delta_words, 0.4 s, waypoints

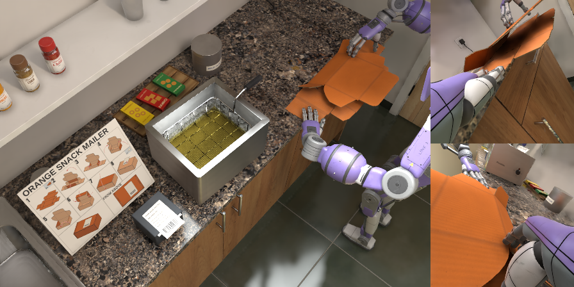R 614 1278 1311, -6 98 -18, -91 -12 -38, 96, tips 15 -12 123, 21 105 124, 3 110 124, -12 107 122. L 358 1369 943, 2 95 30, -11 30 -95, 32, tips 56 -104 74, 27 -145 94, 5 -156 98, -17 -147 95. Base. Camera 2234, 0 83 55, 100 1 0

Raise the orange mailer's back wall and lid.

R right 3 down 19 near 3 tipaway 1 ccw 1 tipright 5 close 6t500500500i499486504m504488503r500500500 L left 1 down 6 near 1 tipnear 3 ccw 1 close 15t500500500i499506507m499509510r499506506 B499499500
